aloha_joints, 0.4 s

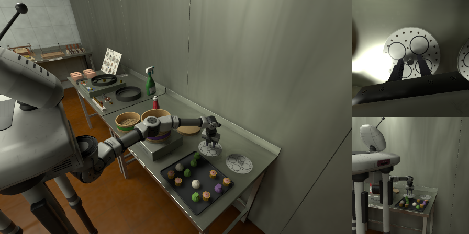R joints -23 89 101 46 93 74 130, 969 23 28, 19 9 -98, 43 -90 0, 36. Torso joints 683. Base. Camera 267 -607 872, 46 69 -56, 83 -56 -1
[-0.400, 1.549, 1.758, 0.801, 1.616, 1.283, 2.272, 0.33, 0.683, 0.000, 0.000, 0.000]

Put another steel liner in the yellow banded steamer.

[-0.397, 1.540, 1.762, 0.795, 1.619, 1.275, 2.273, 0.00, 0.683, 0.000, 0.000, 0.000]
